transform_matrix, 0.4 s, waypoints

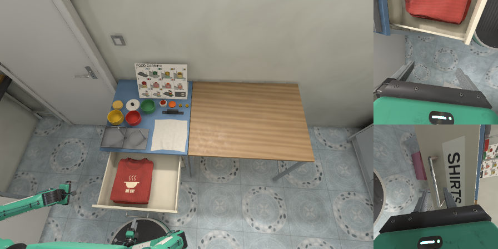R 243 -37 62, 86 0 -50, 50 -1 86, 40. L 404 329 305, 31 0 -95, -95 0 -31, 110. Base. Camera 241 -475 1625, 45 6 -89, 5 -100 -5
right matrix: 0.008 0.502 0.865 0.243 1.000 -0.012 -0.002 -0.037 0.009 0.865 -0.502 0.062; gripper: 0.040
left matrix: -0.001 -0.950 0.312 0.404 -1.000 0.001 0.002 0.329 -0.002 -0.312 -0.950 0.305; gripper: 0.110
base: 0.000 0.000 0.000

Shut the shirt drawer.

right matrix: 0.007 0.504 0.864 0.280 1.000 -0.012 -0.001 -0.038 0.009 0.864 -0.504 0.036
left matrix: -0.001 -0.950 0.311 0.404 -1.000 0.001 0.002 0.329 -0.003 -0.311 -0.950 0.304
